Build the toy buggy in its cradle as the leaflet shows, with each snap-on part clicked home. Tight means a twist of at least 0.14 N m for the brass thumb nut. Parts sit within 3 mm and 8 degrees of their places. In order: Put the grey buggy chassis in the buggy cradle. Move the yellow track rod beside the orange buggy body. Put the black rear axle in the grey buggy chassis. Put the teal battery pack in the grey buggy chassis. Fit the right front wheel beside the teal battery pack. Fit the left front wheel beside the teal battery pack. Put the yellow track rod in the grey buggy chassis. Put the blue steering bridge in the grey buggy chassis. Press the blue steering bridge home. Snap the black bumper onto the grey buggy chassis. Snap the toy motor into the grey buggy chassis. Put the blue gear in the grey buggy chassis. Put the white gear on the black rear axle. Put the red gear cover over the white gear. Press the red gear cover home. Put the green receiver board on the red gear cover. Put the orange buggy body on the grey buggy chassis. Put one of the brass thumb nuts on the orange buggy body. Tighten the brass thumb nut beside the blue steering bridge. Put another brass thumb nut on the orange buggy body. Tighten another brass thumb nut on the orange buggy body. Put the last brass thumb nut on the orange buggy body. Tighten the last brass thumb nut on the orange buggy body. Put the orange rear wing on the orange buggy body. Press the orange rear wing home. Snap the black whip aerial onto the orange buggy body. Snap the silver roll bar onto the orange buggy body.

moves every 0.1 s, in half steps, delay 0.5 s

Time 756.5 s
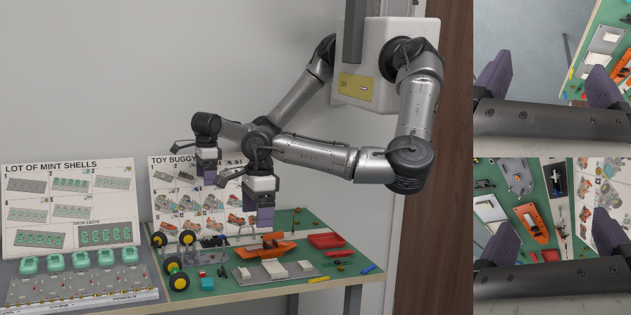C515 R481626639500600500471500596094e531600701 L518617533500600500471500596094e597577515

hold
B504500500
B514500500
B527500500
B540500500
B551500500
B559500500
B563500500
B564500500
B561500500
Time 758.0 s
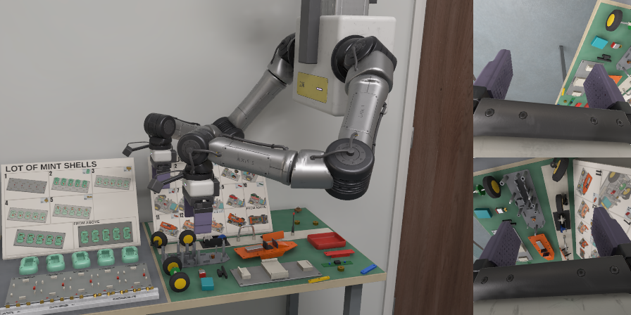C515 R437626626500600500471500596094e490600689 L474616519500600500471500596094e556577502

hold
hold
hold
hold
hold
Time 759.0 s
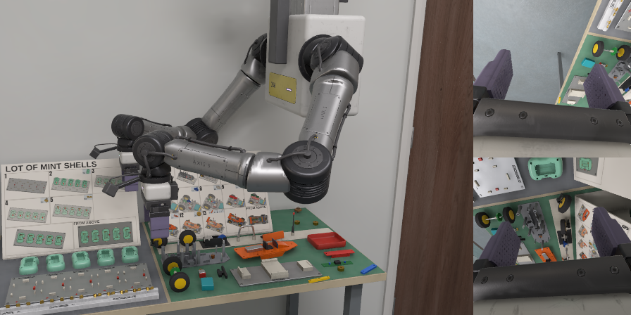C515 R423626621500600500471500596094e473600683 L460617515500600500470500596094e540577497

R469410458499492508500e425414494 L517524605
R469410456497492509500e431410492 L517526605
R468410454496490508500e434404490 L518528602
R469410456495490506500e441400485 L517530601
R467408457496490508500e450398481 L517530601500498500500
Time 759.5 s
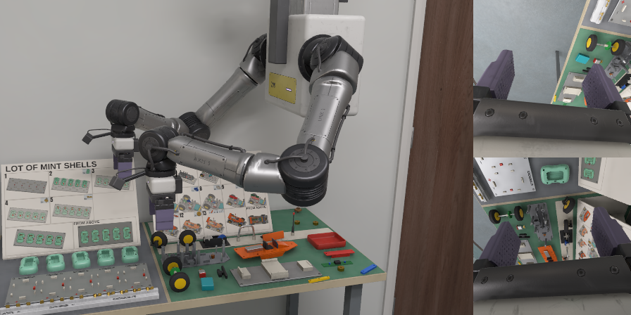C515 R418610613495600498464500593094e462589679 L463617529500600500470500596081e538581500

R469410456496490508500e464412469 L517532601
R470410453496490508500 L517534601
R470410453496490508500 L518536599
R471408455496492508500 L517536598
R469410456495492506500 L517538598
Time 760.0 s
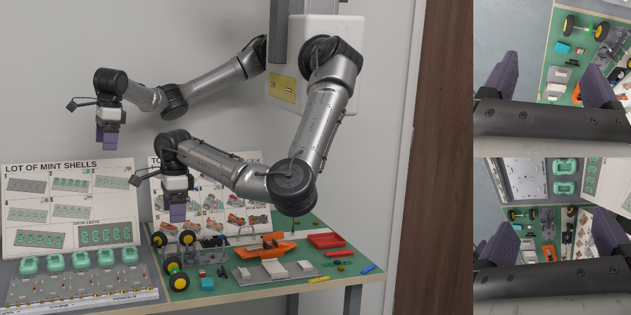C515 R408583600487599494456500590094e446564676 L467625560500600500470500595080e534591512

R469410456495490506500 L517538598
R470410453496490508500 L516540596
R470410453494490509500 L516544596
R471412455494490509500 L515544592
R473418461496492508500 L512540577
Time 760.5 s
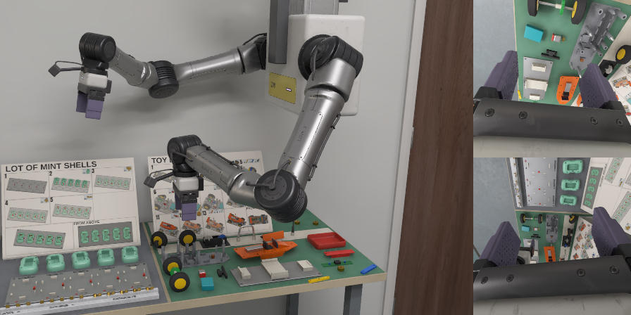C515 R400559588482598488448500586094e442546663 L472635586500600500469500595080e530601528

R478430464497494507500 L509532555e496510539
R484454474496496505500 L506520530e497504519
R491476487 L503510515
R495492496 L502504506
L501502504502498499500
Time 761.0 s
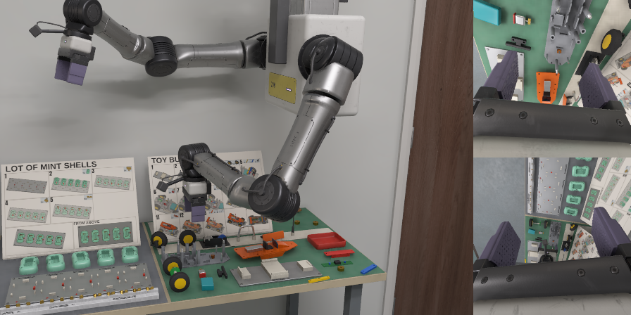C515 R393537576477596483441500581094e445526648 L475646609500600499470500595080e528608546

hold
L500500500500500500500
hold
hold
R500504500 L500504500
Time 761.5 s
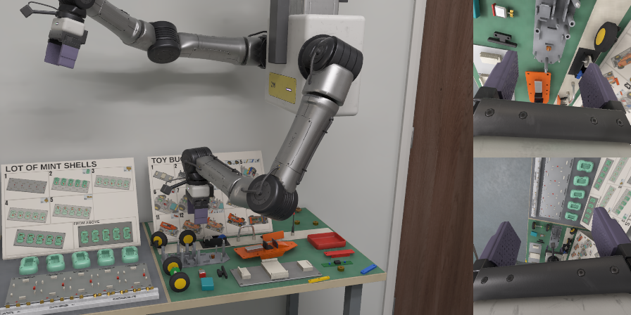C515 R391532573475595481440500580094e447519643 L476648612500600500469500595080e528609549

R500516500e500512503 L500516500e500516500
R500534500e500530503 L500534500e500534500
R500548500e498544501 L500548500e502544499
R500550500500498500500e498548501 L500550500e503544500
R500546500e498546501 L500546500e502542499
R500542500e500542500 L500542500e500542500
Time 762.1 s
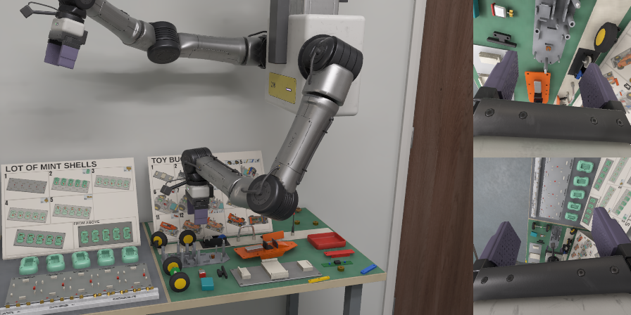C515 R391533573475595481440500580094e447520643 L476650612500600500469500595080e528610549

R500536500e502538499 L500536500e499542498
R500524500e502526496 L500524500e497536500
hold
hold
hold
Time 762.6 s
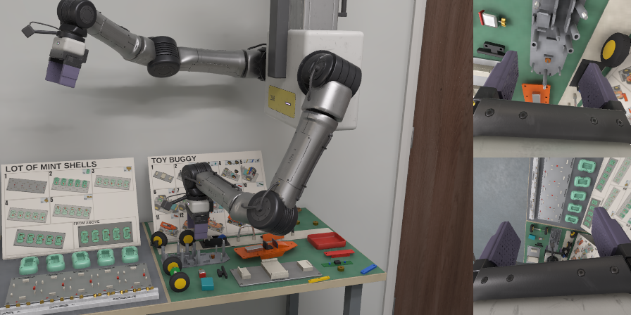C515 R391546573475595481439500580094e447532644 L476662612500600500469500595080e528621549

R500502500
hold
L503504500
L503514500
L504528502
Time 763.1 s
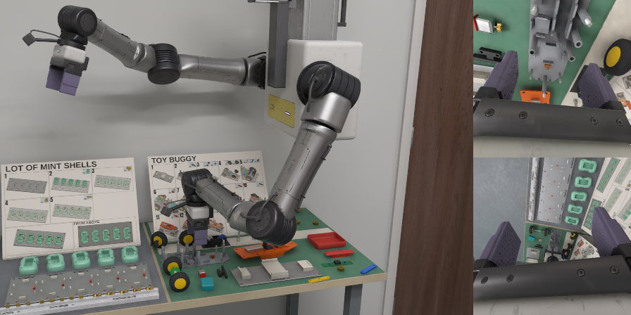C515 R391548573475595481439500580094e447535643 L476665612500600500469500595080e528626549

L503540500
L503544500
L500544500
L500536500
L500522500
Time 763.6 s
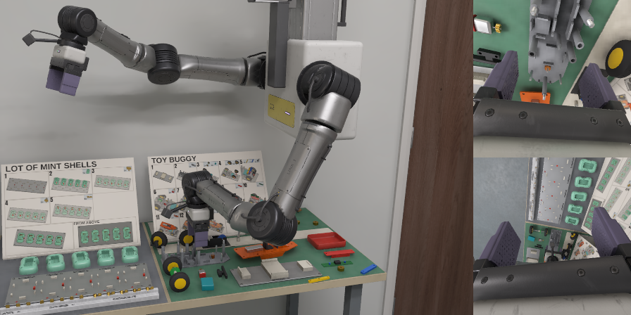C515 R391548573475595481439500580094e447535643 L476668612500600500469500595080e528626550

L500510500
hold
hold
hold
L500500500500500500475
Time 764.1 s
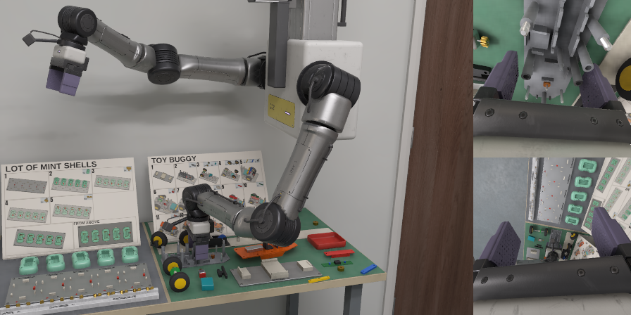C515 R391549573475595481439500580094e447535643 L477678612500600500469500595080e530628551

hold
hold
hold
hold
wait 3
L500490500
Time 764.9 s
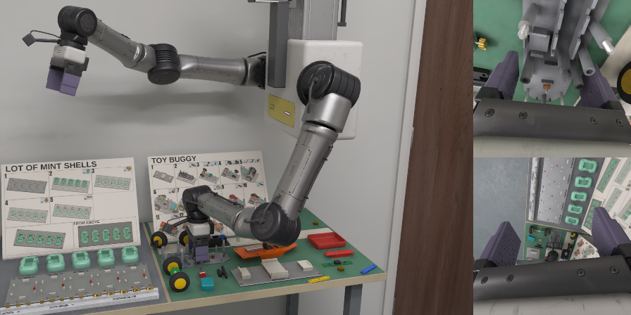C515 R391549573475595481439500580094e447535643 L477679613500600500469500595069e530628551

L500470500
L508446497
L521426492e498494477
L544426489e513496469
L571446482e534502464
L592472478
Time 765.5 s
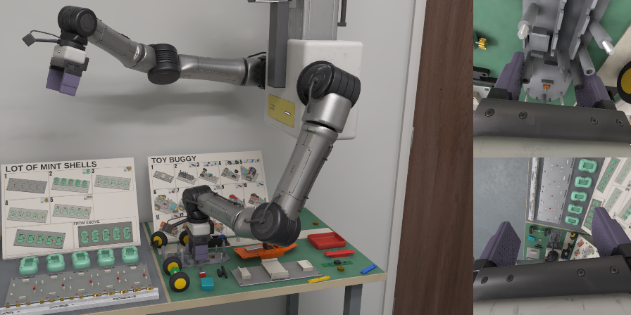C515 R391549573475595481439500580094e447535643 L477676613500600500469500595065e530628551

L601492473
L601506473500502500500
L599516475
L599522475
L598526476
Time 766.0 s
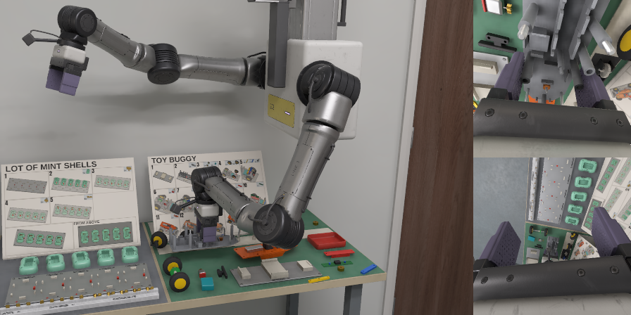C515 R391548573475595481439500580094e447535643 L490661609500600500469500595065e537628543

L586526479e564488463
L566522483e545488471
L541516489
L523510494
L510504498
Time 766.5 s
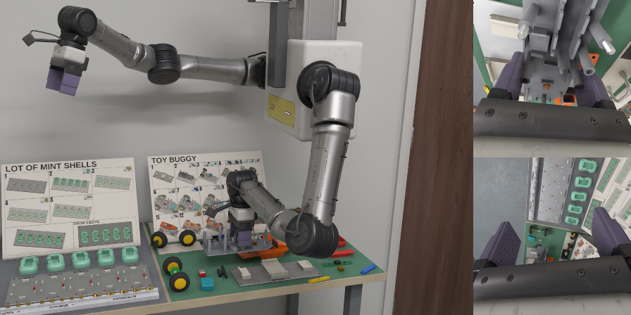C515 R391549573475595481439500580094e447535643 L517665602500600500470500595065e558628532

hold
hold
hold
L521502488
L540504477500502500500
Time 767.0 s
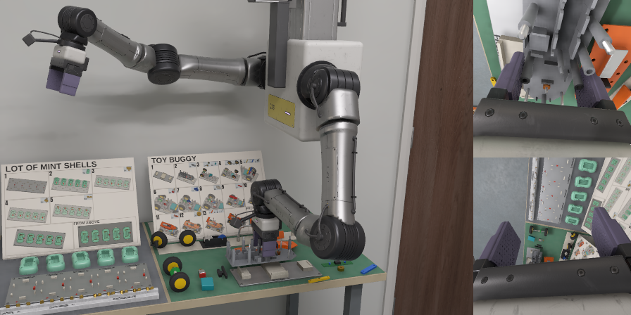C515 R391549573475595481439500580094e447535643 L528669600500600500470500595065e566626527

L548508474
L538510478
L521512488
L507512495
L500512500
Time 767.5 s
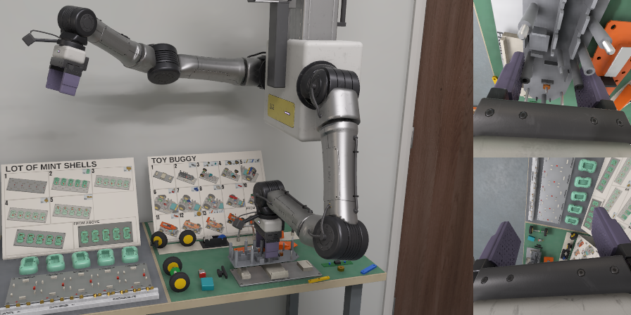C515 R391548573475595481439500580094e447535643 L532669597500600500470500596065e569624524

L500512503
L500510500
L500510500
hold
hold
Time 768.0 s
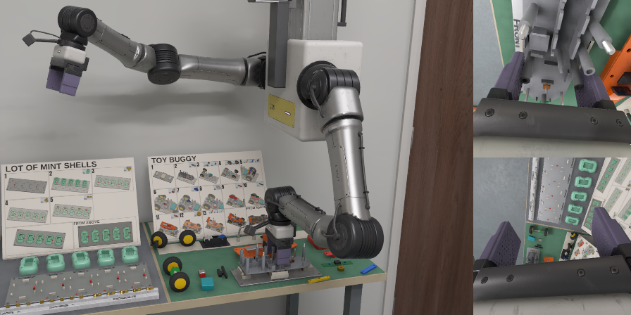C515 R391549573475595481439500580094e447535643 L537673594500600500471500596065e574622521

hold
L500502500500500500511
hold
hold
hold
hold
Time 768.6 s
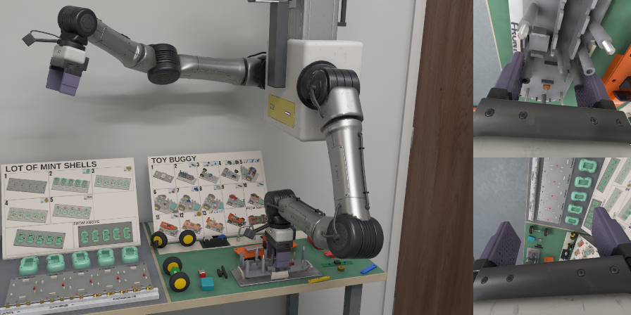C515 R391549573475595481439500580094e447535643 L537674594500600500471500596065e574622522

hold
L500492500
L500480500
L508460497
L519438492500496500500e506490484
L545436481500494500500
L576450469500492500500
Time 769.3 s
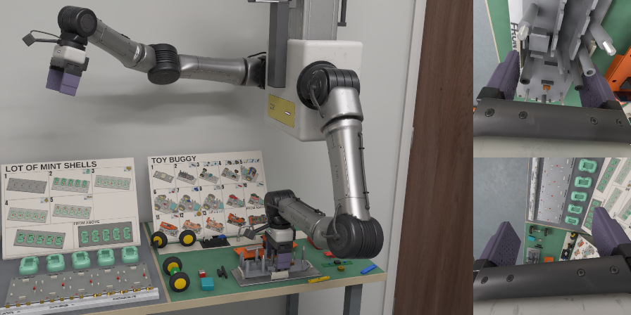C515 R391549573475595481439500580094e447535643 L537674594500600500471500596076e574622522

L599478460500490500500
L604506457500488500500
L582530464500490500500
L550546480500492500500
L521544492
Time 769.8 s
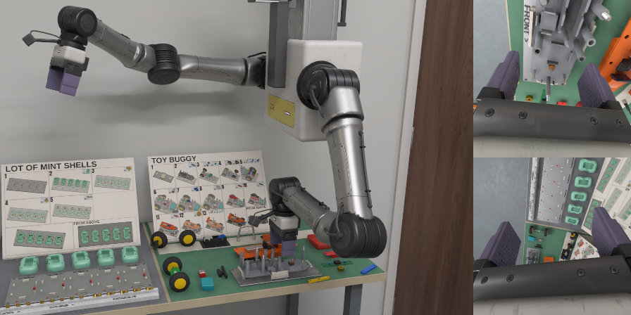C515 R391548573475595481439500580094e447535643 L543661592500600500468500595076e580618516

L509528496e498498497
L503512498499498498500e493500497
L500504497
L500502500
hold
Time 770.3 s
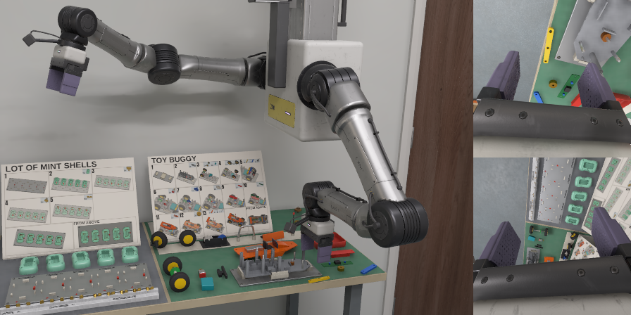C515 R391549573475595481439500580094e447535643 L564667584500600500460500592076e594607508

hold
hold
L496500501500500500460
L493502497500500500460
L491502497500500500460
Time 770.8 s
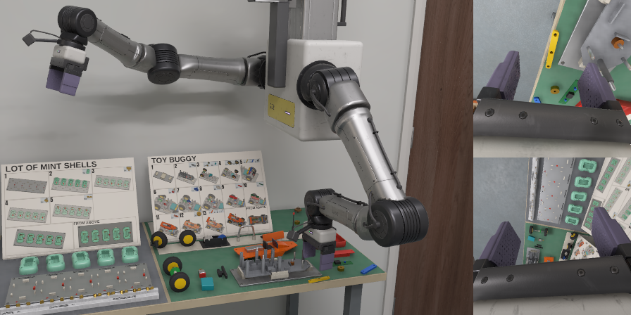C515 R391549573475595481439500580094e447535643 L564669583500600500459500591076e593607508

L492502496
L491502497
L491504497
L491502497
L492502496500502500460
L491502494500502500460
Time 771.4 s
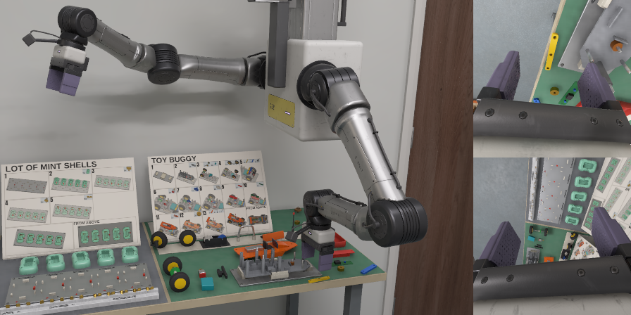C515 R391549573475595481439500580094e447535643 L563670583500600500459500591076e592607508

L489504495500500500460
L489512495500500500468
L489524495
L493536497
L497544500
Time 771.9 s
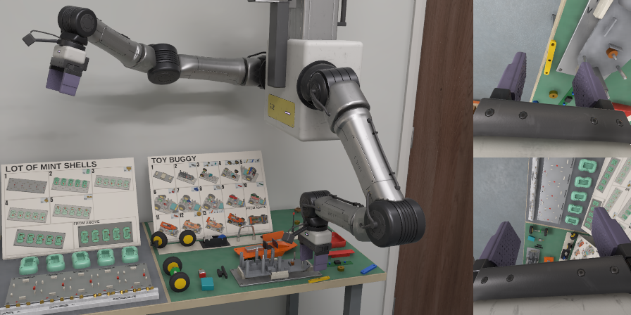C515 R391549573475595481439500580094e447535643 L560670581500600500460500592048e591607507

L498544501
L500538500
L500524500
L500512500
hold
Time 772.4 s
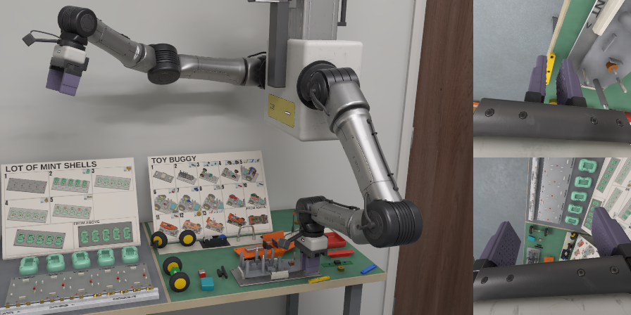C515 R391549573475595481439500580094e447535643 L558676580500600500460500592016e589609509

hold
hold
L500500500500500500484
hold
hold
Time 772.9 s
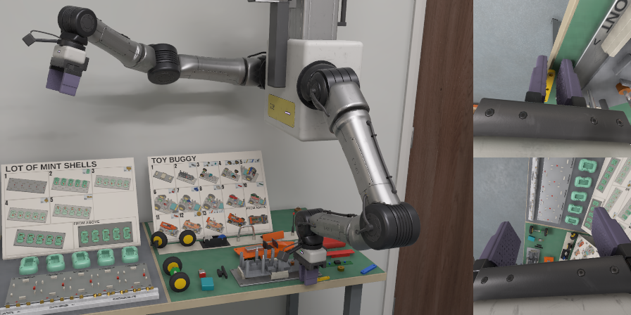C515 R391549573475595481439500580094e447535643 L558684580500600500460500592016e589610510

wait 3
L501488502
L501468502
L500442507e498492490
L499420520e495500496
L497416541
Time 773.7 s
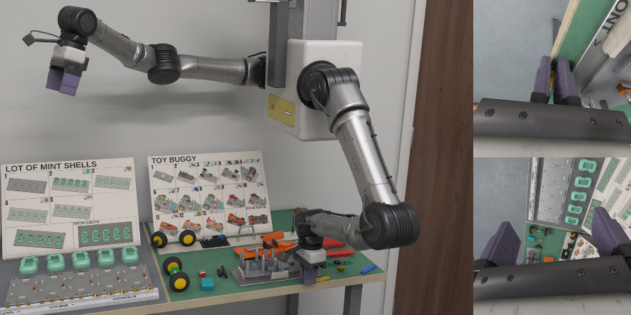C515 R391549573475595481439500580094e447535643 L558684581500600500460500592008e589610510

L495424567
L495446587500498500500
L495474601
L494504604e483566602
L494530599e480554594
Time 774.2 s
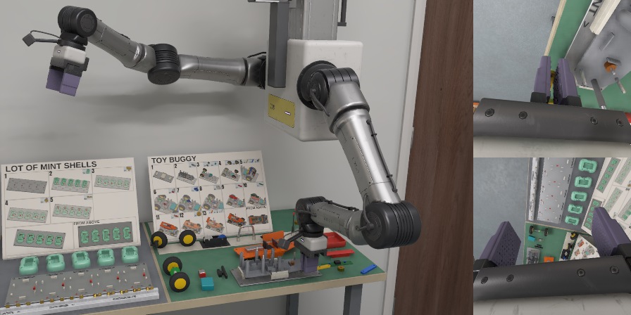C515 R391549573475595481439500580094e447535643 L558670583500600500460500592008e589610510

L494554582e485538576
L497574566e491526557
L500578542e492514535
L499568520
L499550506
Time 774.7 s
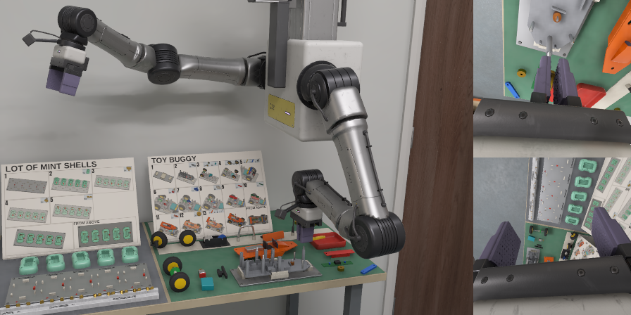C515 R391548573475595481439500580094e447535643 L557663610500600500459500591008e586627534

L500532500
L500518500
L500508500
hold
hold
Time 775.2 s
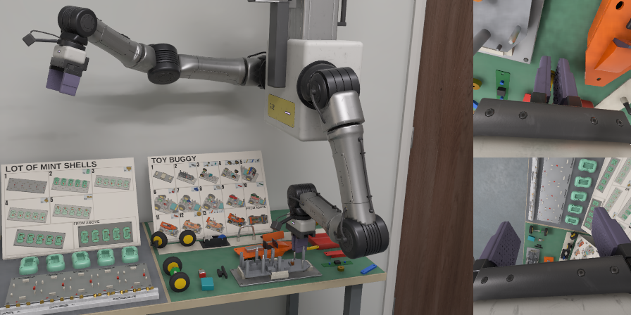C515 R391548573475595481439500580094e447535643 L556680620500600499459501591008e584631544

hold
hold
L500502500500500500510
L500502500500500500509
L500500500
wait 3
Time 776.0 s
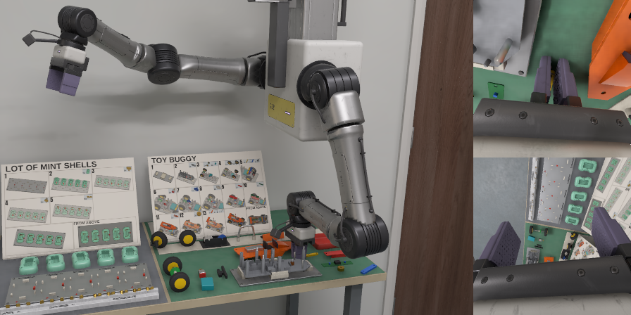C515 R391549573475595481439500580094e447535643 L556684620500600500459500591008e584631544

L499492498500502500500
L496478498500506500500
L475464493500516500500
L443458484500532500500e440504481
L414460475500544500500e413502473
L398466469500550500500e402496471
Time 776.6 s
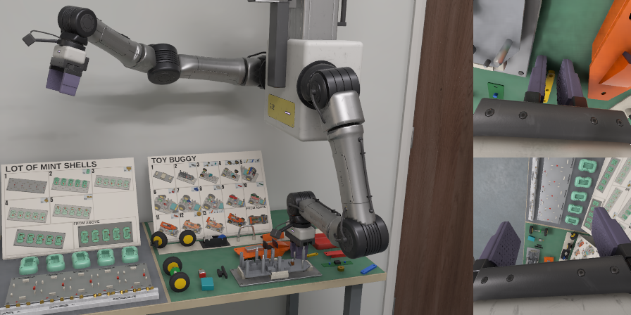C515 R391549573475595481439500580094e447535643 L556683620500600500460500591017e584631544

L395474468500552500500e399490470
L396478470500552500500e399484470
L395480468500550500500e402476471
L394482467500550500500e405470471
L394486467500552500500e407464472
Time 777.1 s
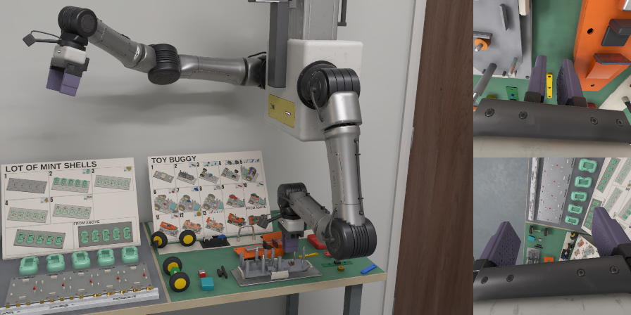C515 R391548573475595481439500580094e447535643 L543674616500600500484500599017e568631538

L392488468500552500500
L393488469500552500500
L393488469500552500500
L394490467500552500500
L393492465500552500500
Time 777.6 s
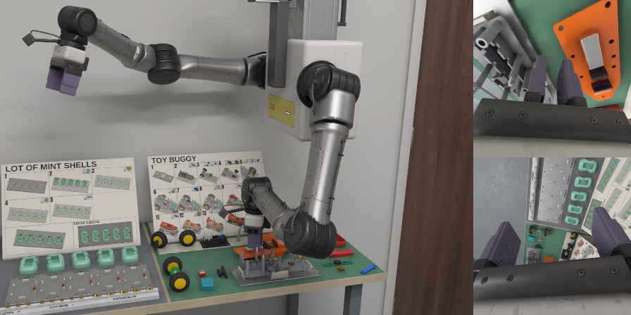C515 R391549573475595481439500580094e447535643 L512668606500600500536500593017e542624530

L392496468500552500500
L393498469500550500500
L405500471501546502500
L422502476501538502500
L448504485500526500500
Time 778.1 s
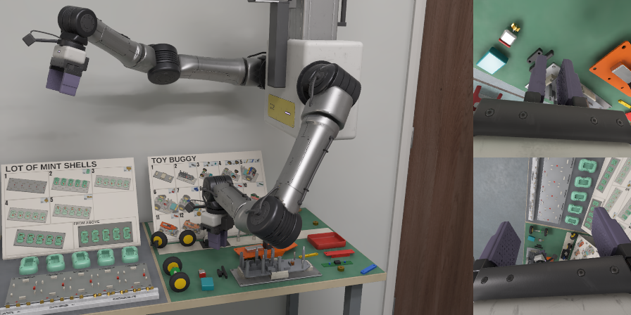C515 R391549573475595481439500580094e447535643 L486666599500600500572500570017e522612526

L473504492500514500500
L489502495
L498502497498502501500
hold
hold
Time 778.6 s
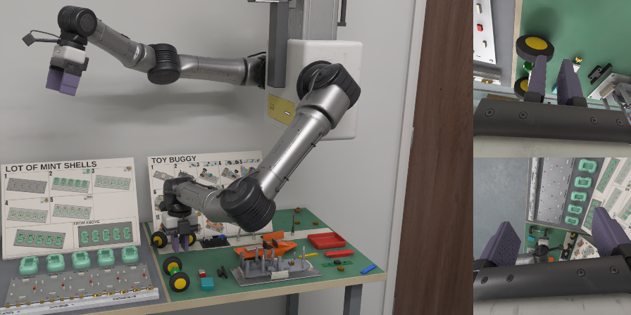C515 R391548573475595481439500580094e447535643 L462666591500600500593500536017e510604527

hold
hold
hold
L500502500500500500540
L500504500500500500540
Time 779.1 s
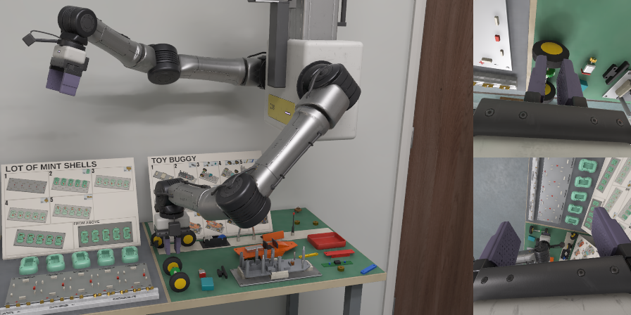C515 R391549573475595481439500580094e447535643 L459666590500600500595500531017e509603528

L498506501500500500540
L498506501500500500540
L498508501500500500540
L500514500500498500540
L500528500500498500535
L501540502
L501544502
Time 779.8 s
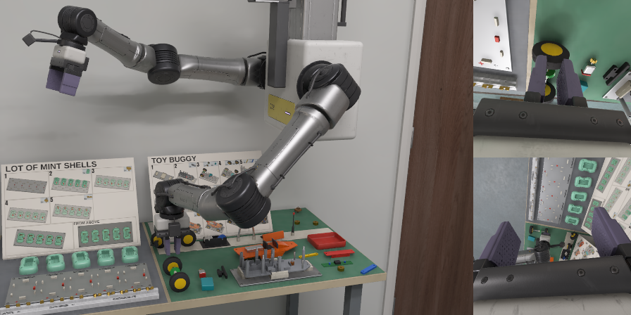C515 R391549573475595481439500580094e447535643 L459667590500600500595500531020e509604528

L500538500e500508510
L499526498
L499514498
hold
hold
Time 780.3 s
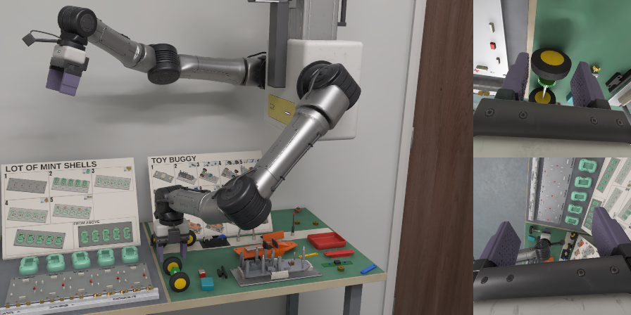C515 R391549573475595481439500580094e447535643 L459674591500600500595500532065e510607531

hold
L498500501500500500477
hold
L500500500
hold
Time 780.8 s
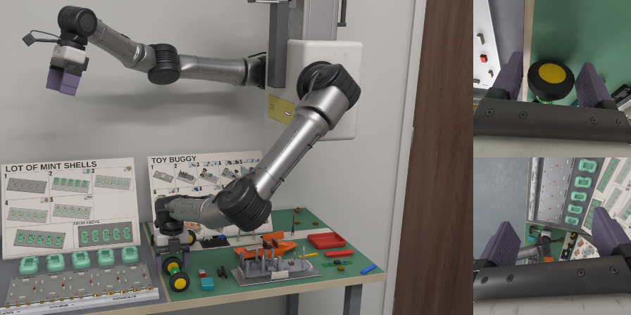C515 R391549573475595481439500580094e447535643 L459679590500600500595500532068e510607532

hold
hold
hold
hold
L500498500
L500480500
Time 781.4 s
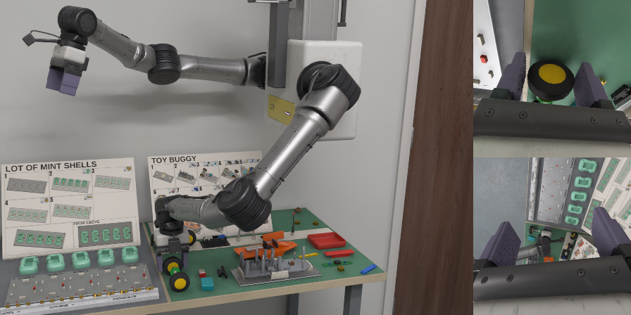C515 R391549573475595481439500580094e447535643 L459679590500600500595500532055e510607532

L504460502
L526446506
L553444509500502500500
L578452514
L590464518
L594474520
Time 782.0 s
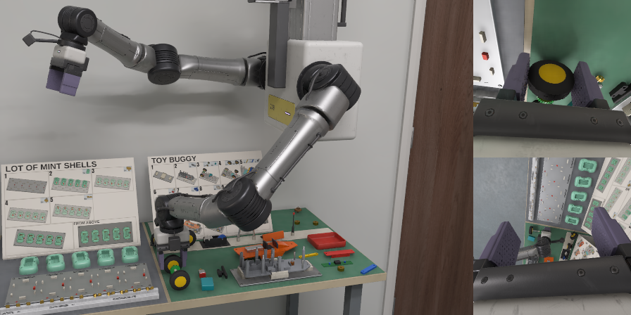C515 R391548573475595481439500580094e447535643 L460673591500600500595500532054e510606530

L595480521502502499500
L597484520
L597486520499502498500
L595490521e529516497
L593496521500502500500e529516499
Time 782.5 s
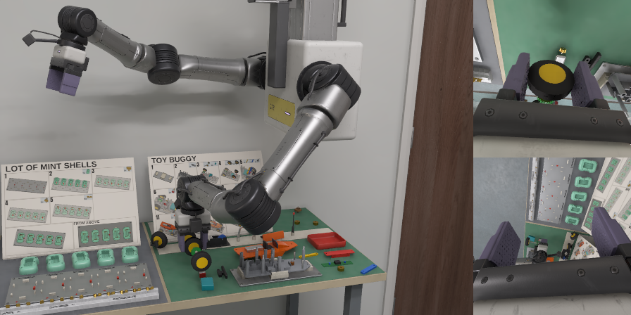C515 R391549573475595481439500580094e447535643 L479663595499600500595501531054e516606523

L575502516
L553504509
L531504505
L514502502
L506502501
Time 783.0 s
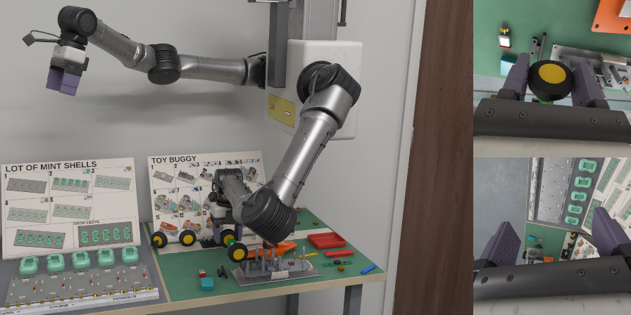C515 R391548573475595481439500580094e447535643 L506660601499600500596501529054e525611521

hold
hold
hold
L500518500
L500538500
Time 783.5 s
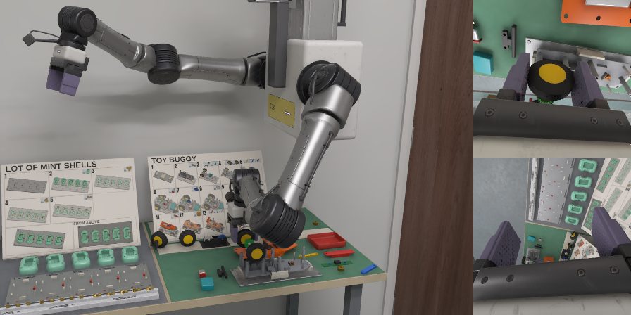C515 R391549573475595481439500580094e447535643 L512661602500600500596500529054e529613522

L500548500
L498546501
L500540500
L500532500
L500522500
L500514500
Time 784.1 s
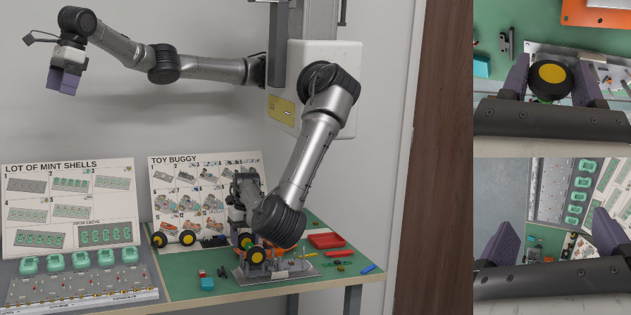C515 R391549573475595481439500580094e447535643 L512666602500600500596500530054e530615522

L500512500
L500510500
L500506500
hold
hold
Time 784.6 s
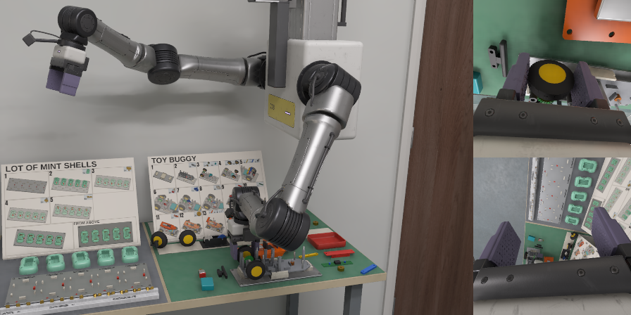C515 R391549573475595481439500580094e447535643 L512675602500600500596500529054e532616523

L500502500500500500512
hold
hold
hold
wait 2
L500492500
